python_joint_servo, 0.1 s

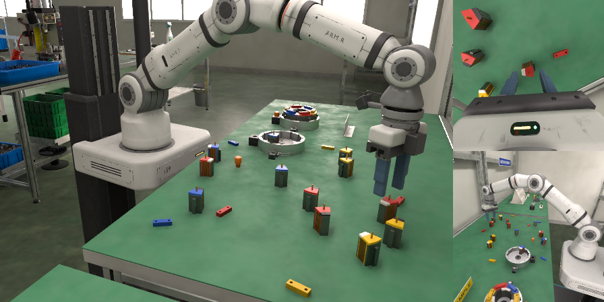R joints 6 51 58 0 71 -162, 754 -70 74, 0 -1 -100, 40 92 -1, 46. Torso joints 444. Base. Camera 848 -796 389, -50 79 -35, 84 54 1
arm.servo_j([0.099, 0.897, 1.012, -0.005, 1.233, -2.825])
arm.gripper.move(0.046)
torso.move(0.444)
base.move(0.000, 0.000, 0.000)

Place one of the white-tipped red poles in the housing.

arm.servo_j([0.099, 0.906, 1.027, -0.005, 1.208, -2.824])
